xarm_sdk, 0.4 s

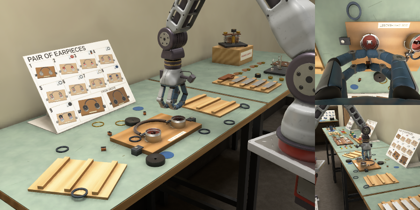R 382 -479 898, 0 0 -100, 94 35 0, 0, tips 18 -8 130, 18 5 130, -18 13 131, -18 -10 130. Camera 1047 502 1336, -49 -80 -34, -85 53 -2
arm.set_servo_cartesian([382.0, -478.9, 897.5, -179.9, 0.0, 110.3])
arm.set_gripper_position(0)
arm.move_thumb(18.5, -8.0, 129.9)
arm.move_index(18.4, 5.1, 130.0)
arm.move_middle(-18.4, 12.5, 130.6)
arm.move_ring(-18.4, -10.5, 130.3)

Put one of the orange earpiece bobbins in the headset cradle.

arm.set_servo_cartesian([371.0, -446.5, 884.6, -179.9, -0.1, 109.8])
arm.move_thumb(18.5, -5.9, 129.2)
arm.move_index(18.4, 2.2, 128.4)
arm.move_middle(-18.4, 9.5, 128.6)
arm.move_ring(-18.4, -7.3, 128.6)
